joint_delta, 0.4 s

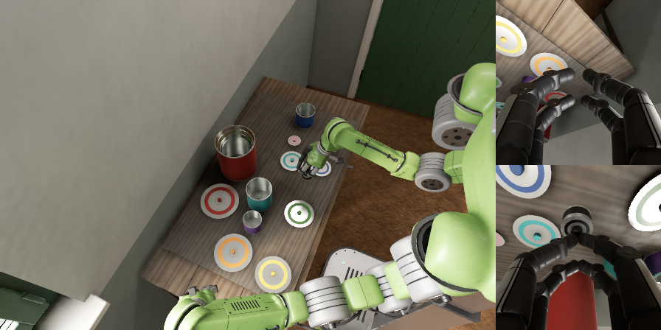R joints -4 -55 81 83 37 -107 -65, 439 -155 115, 36 9 -93, -24 97 0, 0, tips 18 -8 147, 18 8 147, -18 5 146, -18 -6 145. L joints 38 7 79 32 141 152 -49, 519 421 245, 25 -28 -93, 74 67 0, 8, tips 18 12 146, 18 -12 147, -18 -11 146, -18 11 146. Torso joints 777. Base. Camera 281 491 1167, 29 -46 -84, -90 -44 -6

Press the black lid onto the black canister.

R606651537355574428442500t500518491i500474485m500478487r500522488 L501496504501499502498501t500500500i500499500m500500500r500500500 B500500500
